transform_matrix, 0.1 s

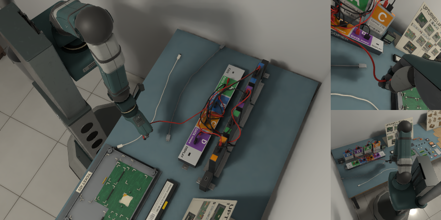R 53 -355 90, 3 11 -99, -10 -99 -11, 0, tips 9 46 123, 20 41 122, 6 45 62. Base. Camera -199 -904 1431, 25 38 -89, 75 -66 -7
matrix: 0.995 -0.097 0.030 0.053 -0.100 -0.989 0.106 -0.355 0.019 -0.109 -0.994 0.090; gripper: 0.000; thumb: 0.009 0.046 0.123; index: 0.020 0.041 0.122; middle: 0.006 0.045 0.062
base: 0.000 0.000 0.000

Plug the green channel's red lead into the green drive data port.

matrix: 0.995 -0.098 0.020 0.048 -0.100 -0.990 0.099 -0.355 0.010 -0.101 -0.995 0.089; thumb: 0.015 0.053 0.121; index: 0.020 0.037 0.120; middle: 0.006 0.045 0.063
